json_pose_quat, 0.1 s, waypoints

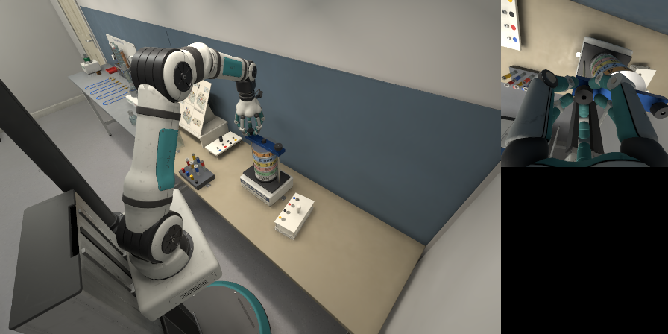R 538 340 1109, 0 0 -100, -44 -90 0, 37, tips 0 -29 146, 25 -9 146, 15 20 146, -16 20 146, -26 -10 147. Base. Camera 139 -397 1696, 33 64 -69, 85 -53 -9
{"arm": {"position": [0.538, 0.340, 1.109], "rotation": [0.000, -0.974, 0.228, 0.000], "gripper": 0.037, "thumb": [0.000, -0.029, 0.146], "index": [0.025, -0.009, 0.146], "middle": [0.015, 0.020, 0.146], "ring": [-0.016, 0.020, 0.146], "little": [-0.026, -0.010, 0.147]}, "base": [0.000, 0.000, 0.000]}

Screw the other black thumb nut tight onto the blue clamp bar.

{"arm": {"position": [0.537, 0.340, 1.109], "rotation": [-0.002, -0.995, -0.104, 0.002], "gripper": 0.045, "thumb": [0.000, -0.030, 0.145], "index": [0.028, -0.009, 0.147], "middle": [0.018, 0.025, 0.147], "ring": [-0.018, 0.025, 0.146], "little": [-0.030, -0.011, 0.146]}}
